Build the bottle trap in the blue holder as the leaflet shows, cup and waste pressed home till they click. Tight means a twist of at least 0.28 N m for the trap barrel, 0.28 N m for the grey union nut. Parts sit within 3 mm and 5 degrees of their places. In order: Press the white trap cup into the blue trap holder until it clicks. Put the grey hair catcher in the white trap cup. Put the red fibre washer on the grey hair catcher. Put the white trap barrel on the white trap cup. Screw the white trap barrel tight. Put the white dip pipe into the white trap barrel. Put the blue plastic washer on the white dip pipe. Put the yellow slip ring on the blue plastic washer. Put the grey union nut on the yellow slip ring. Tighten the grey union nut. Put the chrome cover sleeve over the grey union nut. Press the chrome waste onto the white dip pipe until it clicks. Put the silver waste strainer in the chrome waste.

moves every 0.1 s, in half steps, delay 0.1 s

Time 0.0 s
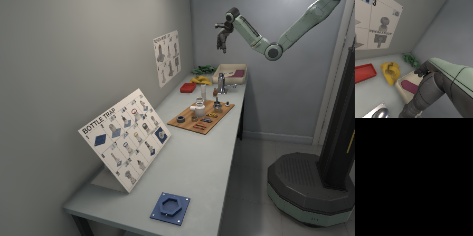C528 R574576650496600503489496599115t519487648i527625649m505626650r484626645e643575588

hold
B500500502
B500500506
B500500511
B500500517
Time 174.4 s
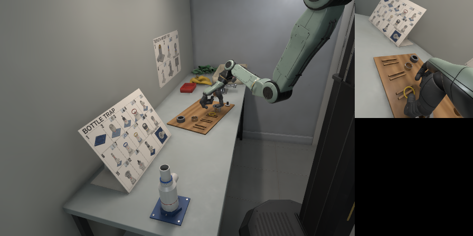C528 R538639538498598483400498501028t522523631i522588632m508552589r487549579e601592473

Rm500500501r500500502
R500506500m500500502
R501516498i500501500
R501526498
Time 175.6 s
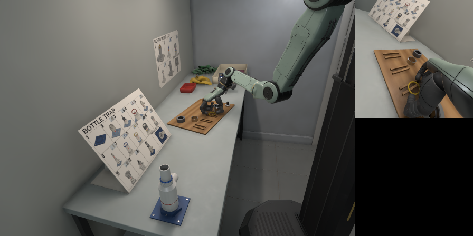C528 R538649537498598483400498501030t522522629i522590630m508553589r487549580e602592472

R501502498
hold
hold
R500502500
hold
Ri500501501
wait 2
Rt500503500i500497501
Rt500505500i500495501
Ri500495500
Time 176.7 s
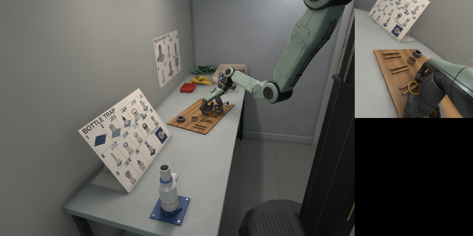C528 R538649537498598483400498501027t522524629i522588630m508553589r487549580e602593472

Rt500504500i500495500
Rt501503500i501495500
Rt500503500i500495500
Rt500499500i500500501
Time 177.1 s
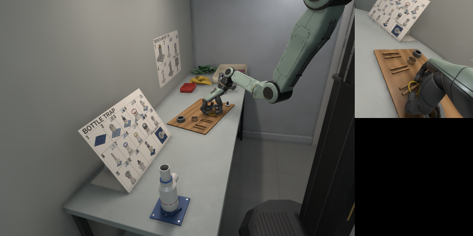C528 R538650537498598483400498501020t522529629i523582630m508553589r487549580e602593472

Rt500500499i500499499m500500499r500500499
R500500500t500502499i500497499m500500496r500500496
R500496500
R500490500t501503499i501496499m500500496r500500496
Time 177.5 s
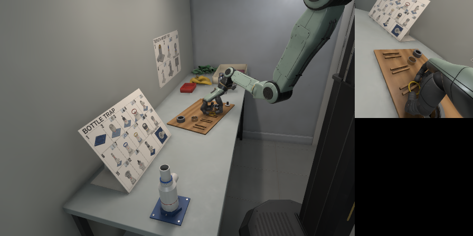C528 R538649537498598483400498501019t522529628i523582630m508553587r487549577e602593472

R500486500m500500496r500500497
R500482500t500502499m500500496r500500497
R500478500t499501500i500497500m500500497r500501497
R500476500i500497499m500500499
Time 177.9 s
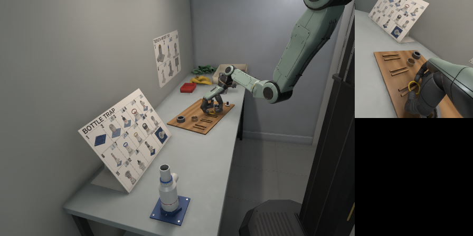C528 R538646537498598483400498501019t523529629i523582630m508553582r487549573e602593472

R500482500r500501500
R500490500t500501499m500500501r500500501
R500490500
R500486500
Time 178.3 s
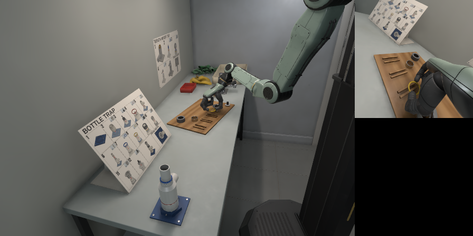C528 R538643537498598483400498501019t522529629i523582630m508553582r487550573e602593472

R500490500
R500496500
hold
hold
R494488486
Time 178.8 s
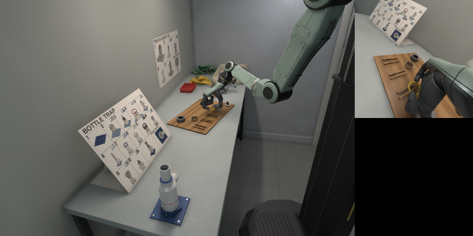C528 R538641537498598483400498501019t522529629i523582630m508553582r487550573e601592472

R487476467
R480472443
R472472422
R466472408t500502499i501496499
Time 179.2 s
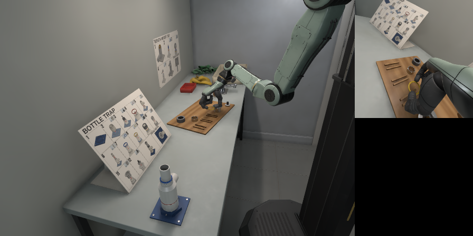C528 R536637531498599483400498501019t522529629i523582630m508553582r487550573e602594467

R464472403m500500499r500500499
R464472401m500500498r500501498
R464472401m500501497
R462474400r500501498
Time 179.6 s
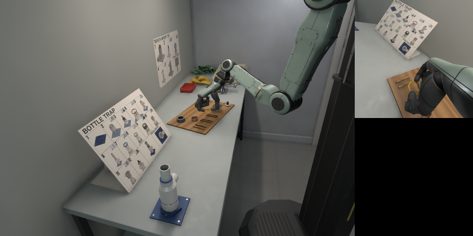C528 R528630509498599484400498501019t522529629i523582631m508553581r487550572e604598454

R462474400
R463474398497498501500m500500499
R462474400
R462476400
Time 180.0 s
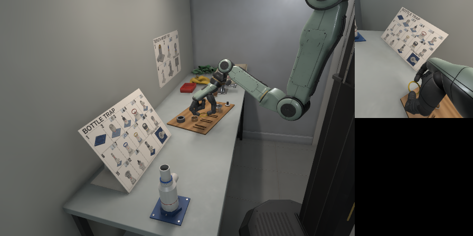C528 R520624487498599483400499501019t522529629i523582631m508554579r487551570e608599444

R463476398
R462476400
R462476400
R462476400
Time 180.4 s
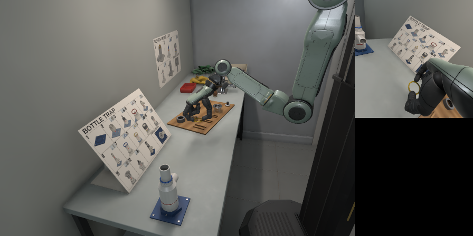C528 R511619464498599483400499501019t522529629i523582631m508554578r487551570e610600440

R462476400
R463478398
R461478397
R461476399
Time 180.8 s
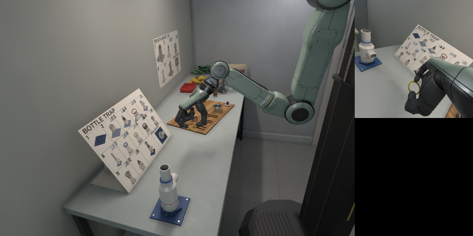C528 R503614442498599483400499501019t522529629i523582631m508554578r487551570e608600439

R462478400
R462478400
R463480398
R463480398
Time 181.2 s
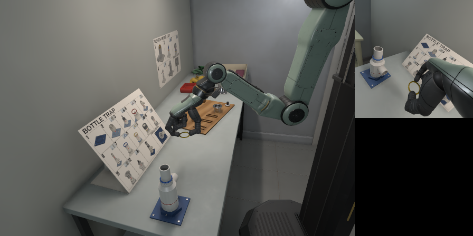C528 R495609419498599483400498501019t522529629i523582631m508554578r487551570e599599436

R461480399
R461480399
R462484400
R466488408
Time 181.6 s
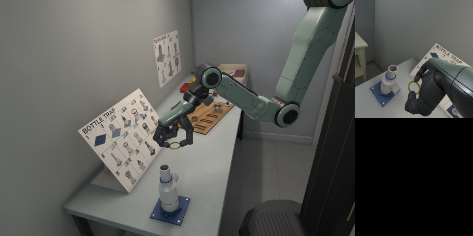C528 R486604396498599483400498501019t522530629i523582631m508554578r487551570e587596429

R471492419
R479500441
R485508460
R493512481
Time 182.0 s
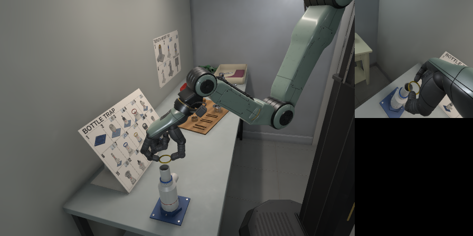C528 R480603378498599483400498501019t522530629i523582631m508554578r487551570e579592421

R497510497
R499508502
hold
hold
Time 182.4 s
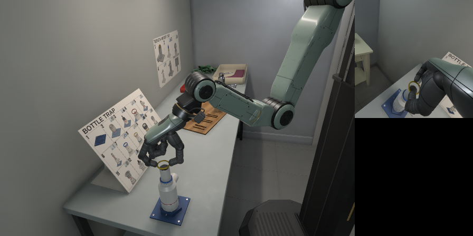C528 R479605376498598483400498500019t522530629i523582631m508554578r487551570e579592421

hold
hold
R502506501504498499500
R504512499509498499500
R503514499509500499500
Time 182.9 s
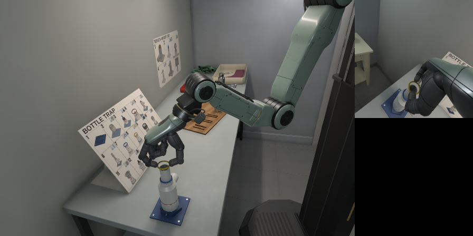C528 R479606376498599484400498500019t522530629i523582631m508554578r487551570e579592421

R500512500
R500510500
R499508502
R500506500
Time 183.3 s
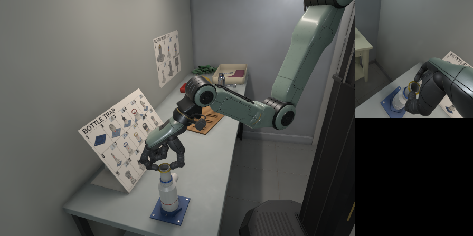C528 R479609376499599488400499500019t522530629i523582631m508554578r487551570e579592420

R500504500
hold
hold
hold
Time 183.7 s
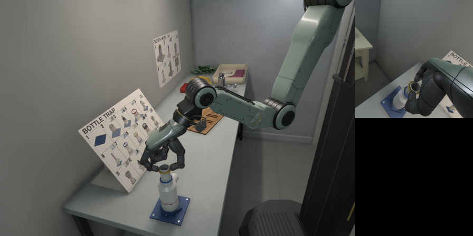C528 R479610376499599488400499500019t522530629i523582631m508554578r487551570e580592420

R501504503487500500500
R501508504475500498500
R500508506468500500500
R500508506464500501500
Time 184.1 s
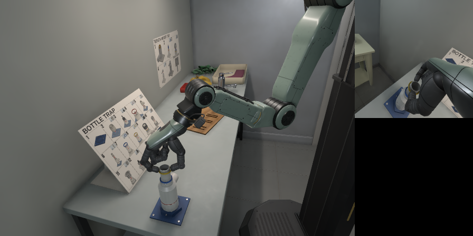C528 R479611376499597476400499500019t522530629i523582631m508554578r487551570e581593423

R501508504462500501500
R501512504462500501500
R501520504471500499500
R499524502481502500500
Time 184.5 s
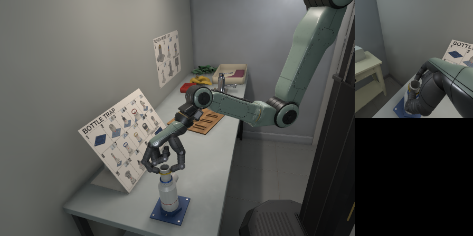C528 R479613376499587450400499500019t523530629i523582631m508554578r487551570e587596429

R500524500
R502522501
R500512500500500500500
hold
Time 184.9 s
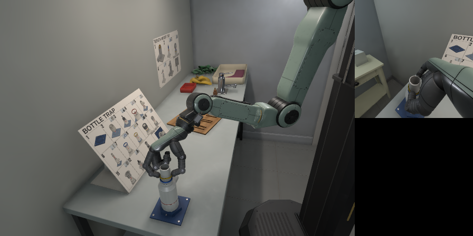C528 R479617376499584445400499501019t523530629i523582631m508554578r487551570e590596431

hold
hold
Rt500501500i500499500
Rt500499500i500501500
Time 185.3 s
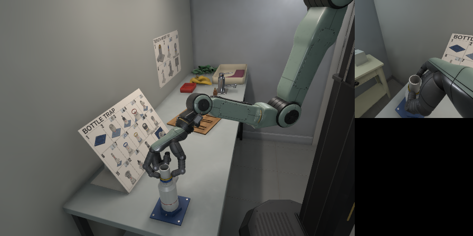C528 R479617376499584445400499500019t523530629i523582631m508554578r487551570e590597431

R500498500
R501492503t500499500i500501500
R500482506t500497500i500503500m500499503r500499502
R500468513t499494500i499506500m500499506r500498506
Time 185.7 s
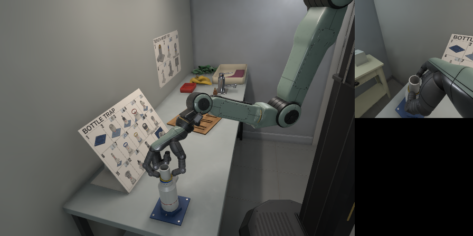C528 R479616376499584446400499501021t523528629i523583631m508553578r487551570e590597431

R499454516t500496500m500499508r500499506
R500446519t500498500m500500507r500499506
R500442521m500500505r500499504
R499452516
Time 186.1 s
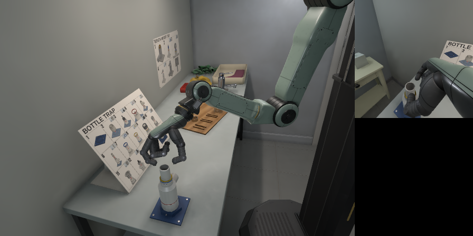C528 R479606380498584445400499501028t522524629i522589631m508552587r487549578e588596431

R499466510
R500480506r500500501
R501490504
R499496502
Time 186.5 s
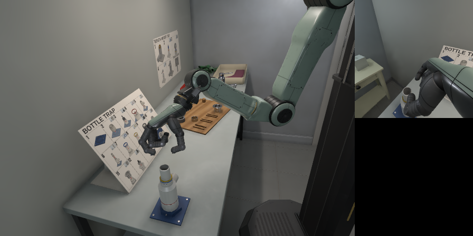C528 R479599382499584445400499501028t522524629i522589631m508552589r487548579e585595431

hold
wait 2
Rt500498504i500504506m500500505
Rt500489514i501516516m499502524
Rt499476519i502528518m498526549
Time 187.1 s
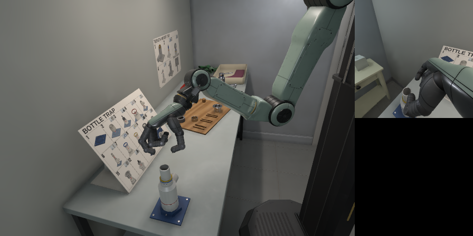C528 R479599382499584445400499500029t522523630i522590633m508552591r487548580e584595431

Rt501469513i505528509m500565551
Rt498477504i507513502m501561531
Rt498489499i506506499m502543508
Rt497496499m501518500
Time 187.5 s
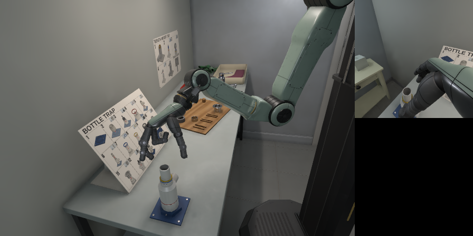C528 R479599382499584446400499500106t522491649i527623650m507608650r487548580e584595431

hold
R501500504t499502500i501499500m500498499
R509504519t500506501i501496500m500493500
R515508540t500509501i500494500m500490500
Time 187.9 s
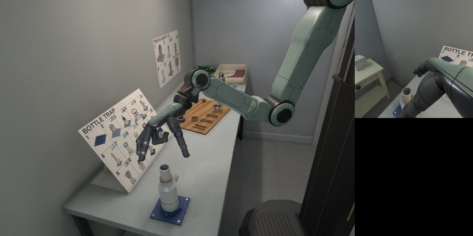C528 R479599383499584446400499500115t519488648i530622650m508624650r487548580e584595431

R522512564504498499500t500510500i500494498m500490500
R527514582506496500500t500510500i500495498m500490500
R527518593508496501500t500510500i500495499m500490500
R527518599511496499500t500510500i500493500m500489500
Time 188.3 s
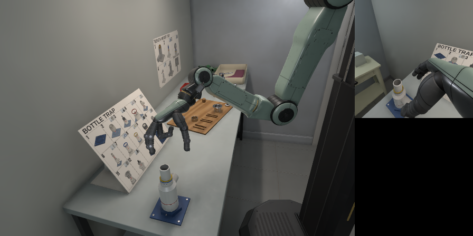C528 R484601396500585448400499499092t520501648i530611650m508611650r487548580e590597435

R527522601513494498500t500506500i500491500m500495500
R524522602513494500500t500505500i500495500m500496500
R522522603515494500500t500504500i500495500
R520522603515494499500t500506500i500498500m500496499r500500499
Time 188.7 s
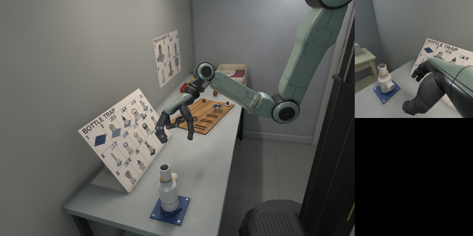C528 R490606419501589455400499496073t520510649i530603650m508602650r487548580e595598440

R515522604515494499500t499500500m500499500r499500500
R513522605515494500500t500499500i500499500r500500501
R511522604516494501500t500499500r500500501
R509522604516494501500
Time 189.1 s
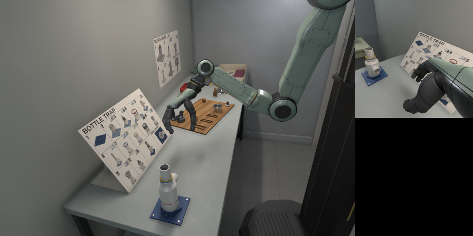C528 R494611442502593464400499491068t519513649i530601650m508600650r486548580e595598444

R507524605516494501500
R505524604516494501500
R503524604515494500500
R501524603515494500500
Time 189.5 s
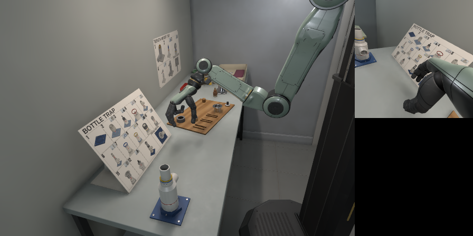C528 R496617466503597475401499486068t519513649i530600650m508600650r486548580e592596450

R498526604516494501500
R497526604516494501500
R495528603514496502500
R491530602514496502500
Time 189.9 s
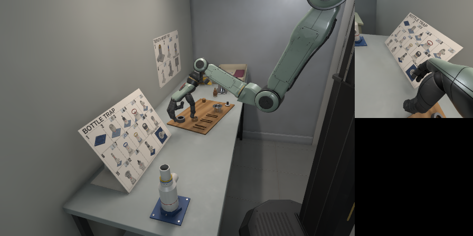C528 R495623490503599486402500481068t519513649i530600650m508600650r486548580e587593459

R489530601514496502500
R488532599514496502500
R489532589512496502500
R490532577510498503500
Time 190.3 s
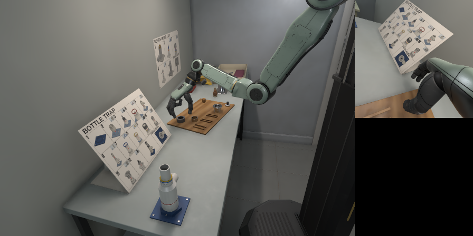C528 R493630513502600495403500477068t519513649i530600650m508600650r486548580e582589469

R490528558508498502500
R492524539
R495518522
R498512508
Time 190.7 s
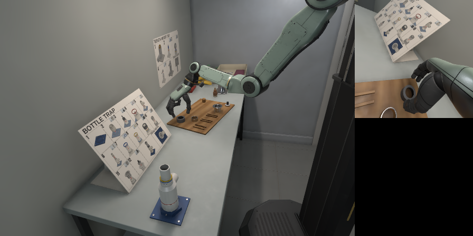C528 R491636527501600499403501475068t519513649i530600650m508600650r486548580e578584477

R497506501
hold
hold
R500500500
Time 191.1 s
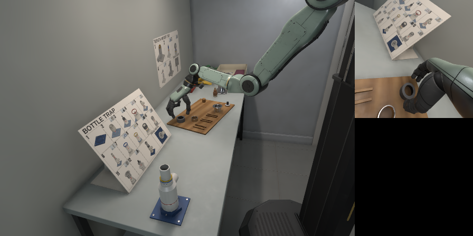C528 R491638528501600500403500476068t519513649i530600650m508600650r486548580e577583478

hold
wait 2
R503518499
R503536499502500501500
R501534498
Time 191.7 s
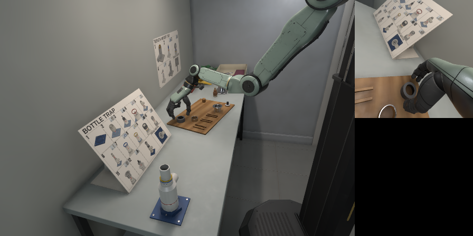C528 R491641528501600500403501476068t519513649i530600650m508600650r486548580e578583478

R500522500
R500512500
R500504500
hold
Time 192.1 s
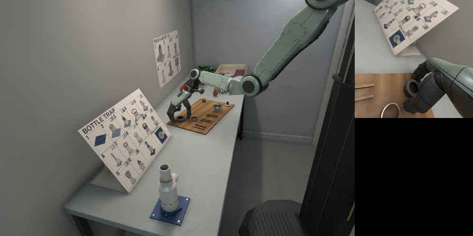C528 R491645528500600501403500476068t519513649i530600650m508600650r486548580e578584477

hold
R500502500t500504500i500497500m500496500
Rt500505500i500495500m500495500
Rt500505500i500495500m500495500
Rt500504500i500495500m500495500
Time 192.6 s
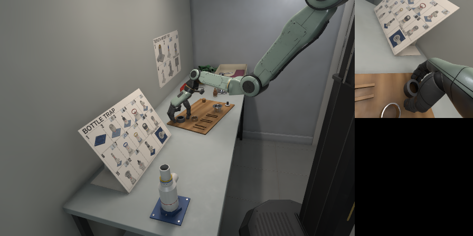C528 R491646528500600501403500476060t519516649i530596650m508596650r486548580e578584477

Rt500504500i500495500m500495500
Rt500504500i500495500m501495500
Rt500504500i500495500m501495500
Rt500504500i500495500m500495500
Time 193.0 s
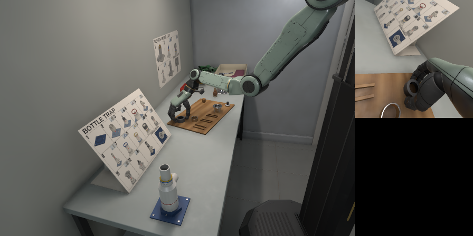C528 R491646528500600501403500476049t520521649i530590650m508589650r486548580e578584477

Rt500504500i500495500m500495500
R500496500t500501500i500499500m500499500
R501480498t501514498i500495499m500494498r500500498
R498460493t502527494i499488497m499488496r500500496
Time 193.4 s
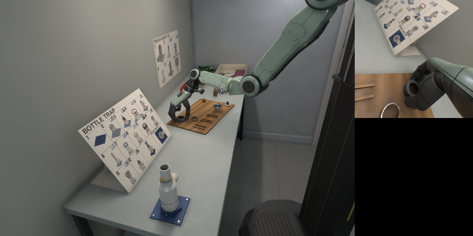C528 R491645528500600501403500476046t520522649i531587650m508587650r486548580e578584477

R493442477500494500500t503536490i498483496m499484494
R486430458500486500500t503534490r500500496
R479432439498482499500t503535490i498481496m500482494r500500497
R475438425498478499500i498481495r500500497
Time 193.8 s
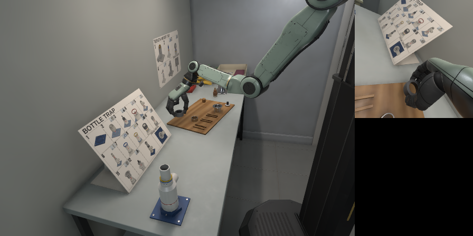C528 R489631521500600501405500469042t520525648i530586650m508586650r486548575e577584475

R473444414498474499500r500501497
R473450407498472499500
R475456406498472499500t503536489r500501497
R478460405498472499500
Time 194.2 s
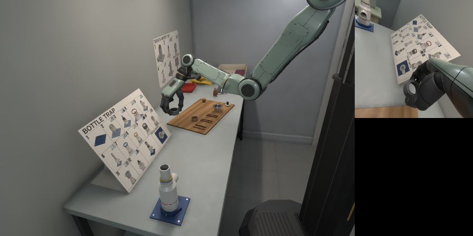C528 R483620502500600501413500451041t520525649i531585650m508585650r486549571e574585471

R478464403498470499500r500501497
R479466401498468499500
R480468399498468499500
R482472398498468499500r500501499
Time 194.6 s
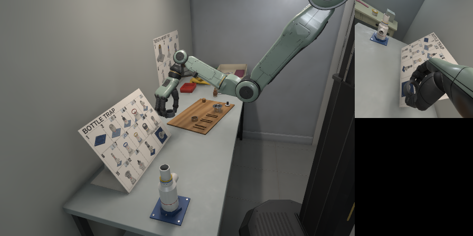C528 R479612481499600501426500433041t520525649i531585650m508585650r486550568e569584465

R485474396498468499500
R486474397498468499500
R488474398498468499500
R491478396498466499500
